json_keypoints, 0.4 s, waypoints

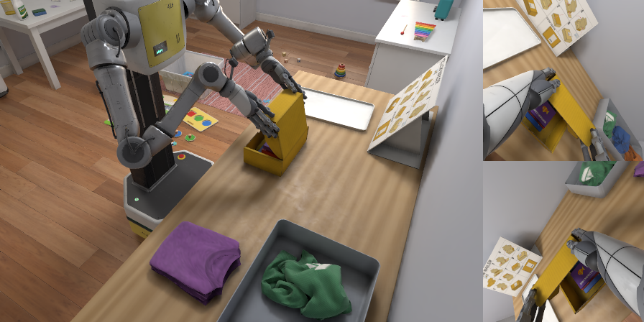R 590 -38 998, 43 85 -30, 65 -53 -54, 41, tips 30 105 101, 30 156 103, 5 167 108, -19 157 105. L 592 34 998, 41 -86 -31, -66 -51 55, 40, tips 30 -105 101, 29 -155 104, 5 -167 108, -19 -156 105. Base. Camera 993 -929 1633, -37 63 -68, 86 50 0
{"right": {"points": [538.0, -140.1, 1034.8, 570.3, -22.3, 1014.8, 609.9, -54.5, 981.7], "thumb": [30.4, 104.7, 101.1], "index": [29.8, 155.9, 102.9], "middle": [5.1, 167.3, 107.7], "ring": [-19.0, 156.7, 105.4]}, "left": {"points": [542.7, 136.9, 1034.9, 572.2, 18.5, 1014.6, 612.1, 49.4, 981.9], "thumb": [30.4, -104.7, 101.1], "index": [29.1, -155.1, 104.1], "middle": [5.0, -166.8, 108.3], "ring": [-18.7, -156.3, 104.9]}, "base": [0.0, 0.0, 0.000]}

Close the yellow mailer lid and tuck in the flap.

{"right": {"points": [535.0, -139.1, 1027.3, 566.8, -21.3, 1008.6, 605.8, -51.1, 977.6], "thumb": [30.6, 104.6, 101.5], "index": [27.6, 153.2, 106.5], "middle": [4.1, 163.4, 111.7], "ring": [-19.3, 154.4, 107.9]}, "left": {"points": [539.1, 136.3, 1028.0, 568.1, 17.7, 1009.5, 607.8, 46.6, 978.0], "thumb": [30.4, -104.5, 101.6], "index": [28.4, -153.9, 105.4], "middle": [3.9, -164.2, 112.1], "ring": [-19.8, -154.3, 107.9]}, "base": [0.1, 0.0, 0.000]}
